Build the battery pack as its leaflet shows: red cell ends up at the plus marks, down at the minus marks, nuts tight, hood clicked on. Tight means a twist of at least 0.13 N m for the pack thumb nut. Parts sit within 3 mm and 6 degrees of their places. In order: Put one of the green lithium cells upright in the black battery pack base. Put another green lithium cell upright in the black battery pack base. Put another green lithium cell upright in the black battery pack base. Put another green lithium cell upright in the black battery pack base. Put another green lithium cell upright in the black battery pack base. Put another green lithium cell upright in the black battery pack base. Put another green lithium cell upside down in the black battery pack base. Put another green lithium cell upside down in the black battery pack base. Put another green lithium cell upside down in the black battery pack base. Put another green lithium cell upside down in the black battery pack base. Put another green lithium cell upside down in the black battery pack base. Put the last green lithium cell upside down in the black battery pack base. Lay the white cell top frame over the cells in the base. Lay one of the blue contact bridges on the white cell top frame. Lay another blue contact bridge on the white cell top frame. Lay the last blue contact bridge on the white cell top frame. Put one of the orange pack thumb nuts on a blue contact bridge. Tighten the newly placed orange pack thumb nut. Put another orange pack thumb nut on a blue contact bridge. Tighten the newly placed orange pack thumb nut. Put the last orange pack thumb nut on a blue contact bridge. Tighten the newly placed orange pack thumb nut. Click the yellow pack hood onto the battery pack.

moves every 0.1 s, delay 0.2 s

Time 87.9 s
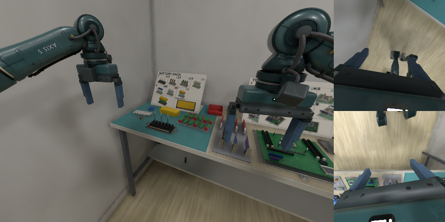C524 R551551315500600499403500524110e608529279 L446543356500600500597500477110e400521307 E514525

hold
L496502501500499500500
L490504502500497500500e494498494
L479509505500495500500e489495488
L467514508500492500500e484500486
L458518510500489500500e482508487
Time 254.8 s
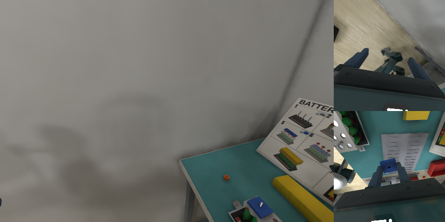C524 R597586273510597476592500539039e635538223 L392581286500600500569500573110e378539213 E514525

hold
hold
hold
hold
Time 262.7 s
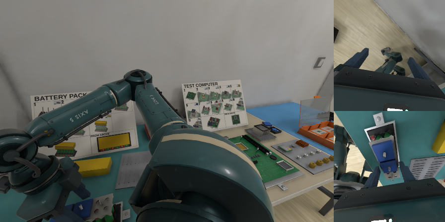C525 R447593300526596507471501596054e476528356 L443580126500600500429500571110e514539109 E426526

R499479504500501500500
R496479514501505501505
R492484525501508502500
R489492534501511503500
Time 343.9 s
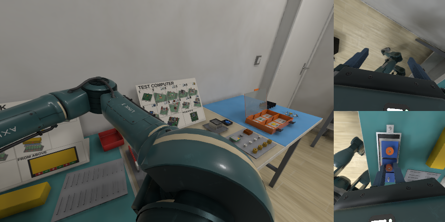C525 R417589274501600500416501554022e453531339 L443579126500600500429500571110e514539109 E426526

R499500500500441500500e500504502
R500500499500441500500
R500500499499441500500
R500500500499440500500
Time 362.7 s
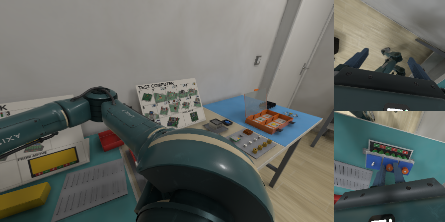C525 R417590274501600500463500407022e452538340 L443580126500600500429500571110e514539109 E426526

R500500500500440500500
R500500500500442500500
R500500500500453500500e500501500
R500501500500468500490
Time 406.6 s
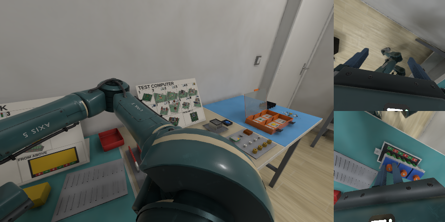C525 R426590279501600500453500412016e460533346 L443580126500600500429500571110e514539109 E426526

R500500500500558500500
R500500500500559500500
R500500500500560500500e501491497
R500500500500561500500
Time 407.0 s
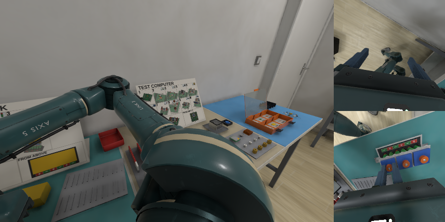C525 R426590279501600500403501475016e460530346 L443580126500600500429500571110e514539109 E426526

R500500500500560500500
R500500500500559499500
R500500500500560499500e501490497
R500500500500559499500
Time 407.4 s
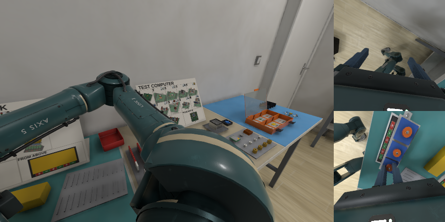C525 R426590279500600500413501550016e461527345 L443580126500600500429500571110e514539109 E426526

R500500500500549500500
R500500500500539500500
R500500500500534500500
R500500500500533500500e501493498
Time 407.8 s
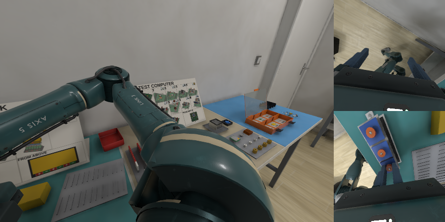C525 R426590279501600500480501598016e461524344 L443580126500600500429500571110e514539109 E426526

R500500500500533500500
R500500500500531499500
R500500500500524499500
R500500500500516500500
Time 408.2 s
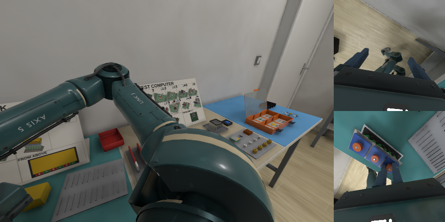C525 R426590279501600500528500596016e462522344 L443580126500600500429500571110e514539109 E426526

R500500500500512500500
R500500500500500500500
hold
hold
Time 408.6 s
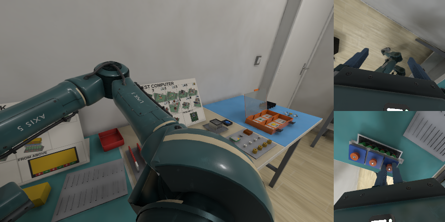C525 R426590279501600500542500591016e462521344 L443580126500600500429500571110e514539109 E426526

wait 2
R500500500500501500500
R500500500500508500500
R500500500500516500500
R500500500500519500500
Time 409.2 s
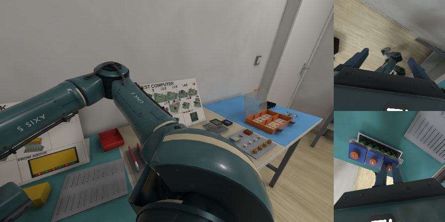C525 R426590279501600500544500590016e462521344 L443580126500600500429500571110e514539109 E426526

R500500500500518500500
R500500500500513500500
R500500500500508500500
R500500500500505500500
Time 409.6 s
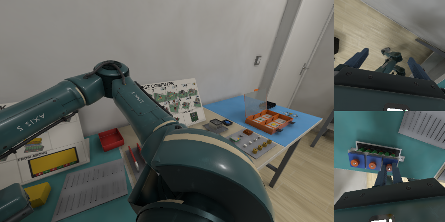C525 R426590279501600500564500577016e462520343 L443580126500600500429500571110e514539109 E426526

R500500500500505500500
R500500500500505500500
R500500500500505500500
R500500500500504500500
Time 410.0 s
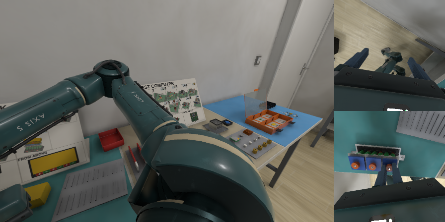C525 R426590279501600500568500573016e462520343 L443580126500600500429500571110e514539109 E426526

hold
hold
R499500500500501500515
R499500500500501500510
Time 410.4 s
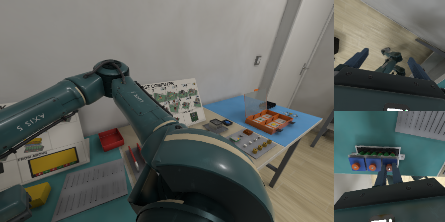C525 R426590279501600500570500571016e462520343 L443580126500600500429500571110e514539109 E426526

R500500500
hold
R500498500500500500540
R500488501500499500540
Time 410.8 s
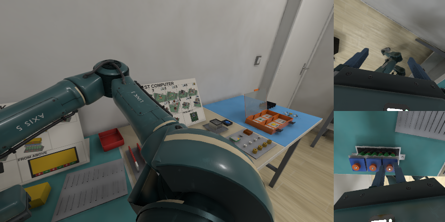C525 R426590279501600500571500570026e462520343 L443580126500600500429500571110e514539109 E426526

R498478502500498500540
R493478505500495500540
R487484511500490500532
R477486519500482500500e503500502
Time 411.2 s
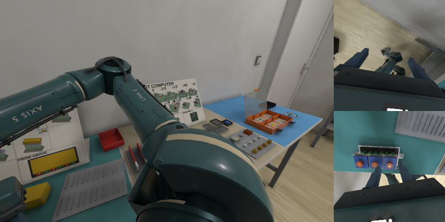C525 R425583280501600500568500573056e464518344 L443580126500600500429500571110e514539109 E426526

R468485525500475500500
R464485528500472500500
R464489529501470501500
R465500529501470501500
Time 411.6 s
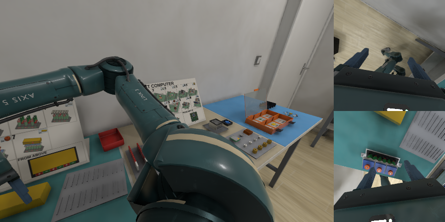C525 R412577290501600499541500591079e464519344 L443580126500600500429500571110e514539109 E426526

R466512527500470501500
R466522527500470500500
R467527526501471501500
R469528524501472501500
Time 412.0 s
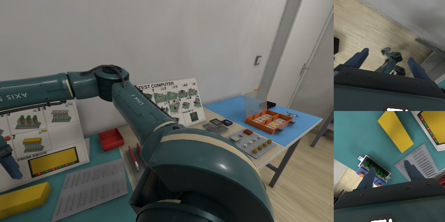C525 R399579300501600499503501600079e461523344 L443580126500600500429500571110e514539109 E426526

R472525521500474501500
R480518516500481501500
R489510509501490501500
R495504504501495501500
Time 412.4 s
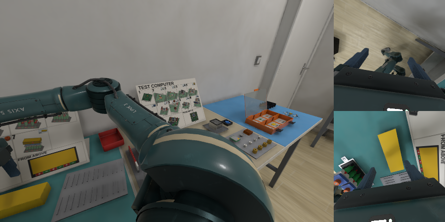C525 R387590310501600499464501593079e456532342 L443580126500600500429500571110e514539109 E426526

hold
hold
hold
hold
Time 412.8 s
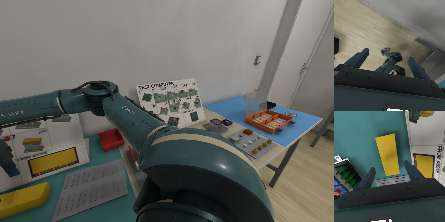C525 R385592312500600500458500591079e454533341 L443580126500600500429500571110e514539109 E426526

hold
R499506500500501500500
R498513500500502500500
R498521500500502499500e497506498
R498524501500502499500
R498520500
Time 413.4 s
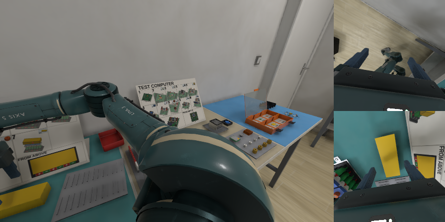C525 R384595312500600500460500592079e453535340 L443580126500600500429500571110e514539109 E426526

R499513500499501500500
R500510500
R500512500
R500514500
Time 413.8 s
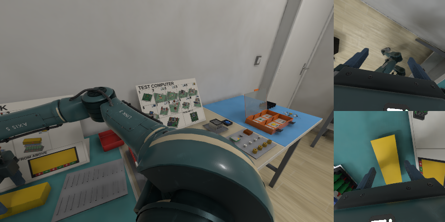C525 R384603312501600500461501592079e452538340 L443580126500600500429500571110e514539109 E426526

R500513500
R500510500
R500506500
R500503500
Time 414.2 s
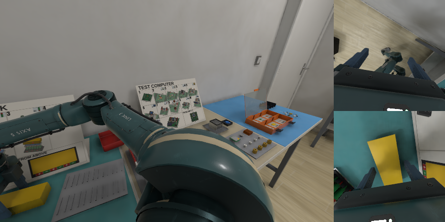C525 R384609312501600499462501592079e452541340 L443580126500600500429500571110e514539109 E426526

hold
hold
R500499500501500500465
hold
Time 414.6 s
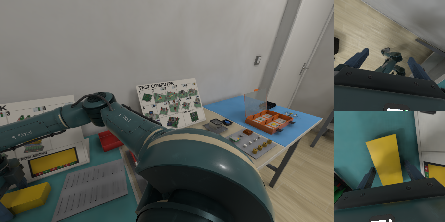C525 R384610312501600499462501592079e452541340 L443580126500600500429500571110e514539109 E426526

R500500500500500500500
hold
hold
hold
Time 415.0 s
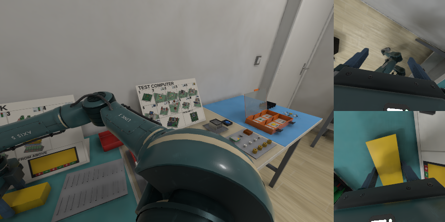C525 R384610312501600500462500592056e452541340 L443580126500600500429500571110e514539109 E426526

hold
hold
R500490500
R500478500
R500464499
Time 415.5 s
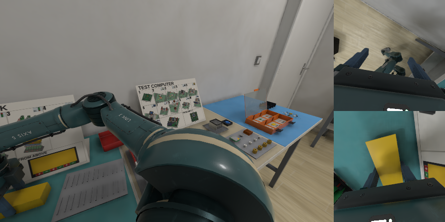C525 R384610312501600500462501592056e452541340 L443580126500600500429500571110e514539109 E426526

R502456497500499501500
R507461490
R514470482500498500500
R522473471
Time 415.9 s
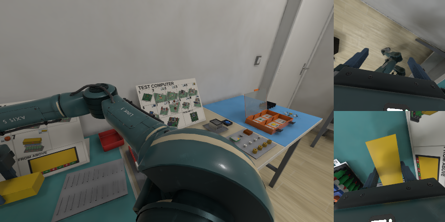C525 R385592310499600500461500592056e454533341 L443580126500600500429500571110e514539109 E426526

R529471462500497500500e507479500
R533471457500497500500
R535473455500497499500
R535481454500497499500
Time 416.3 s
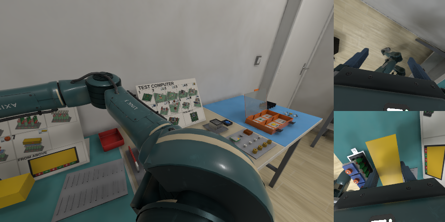C525 R397580295499600500457499590056e457525341 L443580126500600500429500571110e514539109 E426526

R536489453500497499500
R536499452499497499500
R537506451499497499500e491491484
R536511453500497500500e488491480
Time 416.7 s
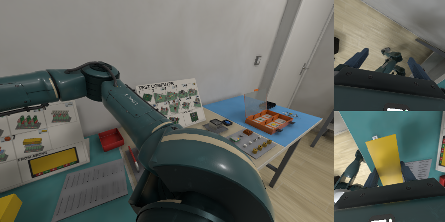C525 R412575276500600500453500588056e455520337 L443580126500600500429500571110e514539109 E426526

R533512457500497500500e487494479
R524509468e489497483
R515505480499499499500e493499489
R506502491e497499495
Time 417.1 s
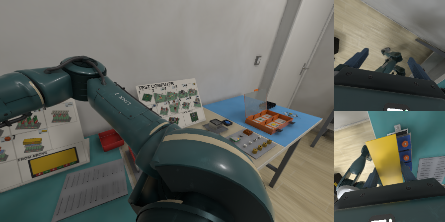C525 R425579259500600501450499587056e452517330 L443580126500600500429500571110e514539109 E426526

R502501497
hold
hold
hold
R498500504
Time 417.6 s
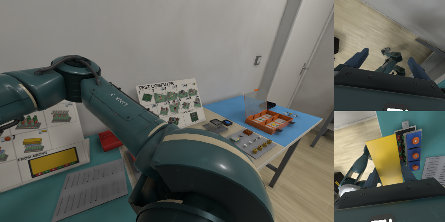C525 R427580255500600500450500586056e450517327 L443580126500600500429500571110e514539109 E426526

R495501508
R491503514
R488504520
R486505524
R486505526
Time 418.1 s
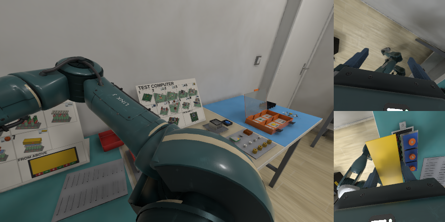C525 R425580260500600500450500586056e451519331 L443580126500600500429500571110e514539109 E426526

R486505524
R488504521500501500500
R491502515
R495502509
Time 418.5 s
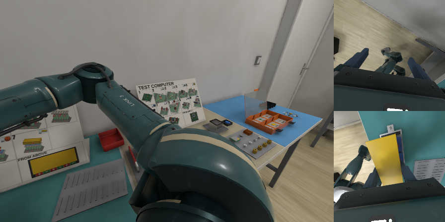C525 R419583270500600500450501586056e455522337 L443580126500600500429500571110e514539109 E426526

R498507503
R500512500
R500513500
R500511500
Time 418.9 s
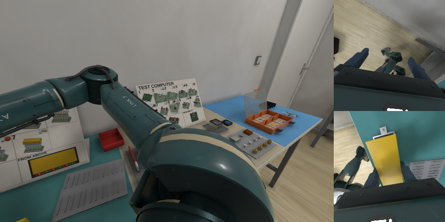C525 R417585274501600500451501587056e455524338 L443580126500600500429500571110e514539109 E426526

R500507500
hold
R500500500
hold
